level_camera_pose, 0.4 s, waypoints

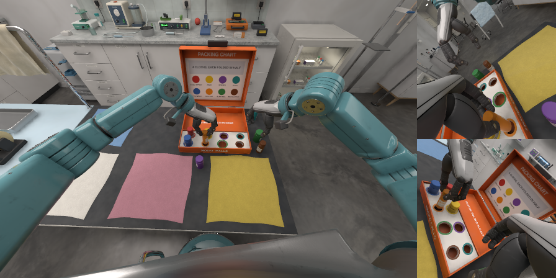R 174 371 342, 0 100 0, -47 0 88, 53, tips 15 13 124, 21 81 126, 4 81 125. L -12 414 356, -1 100 0, -99 0 -16, 14, tips 15 -30 124, 22 -59 125, 4 -60 125. Base. Head -8 52. Camera 523, 0 79 62, 100 0 0
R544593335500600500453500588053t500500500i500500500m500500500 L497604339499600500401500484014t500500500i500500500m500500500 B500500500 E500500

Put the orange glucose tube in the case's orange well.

R544593335500600500453500588054 L497605339499600500401499484000t501488496i499509497m500505498
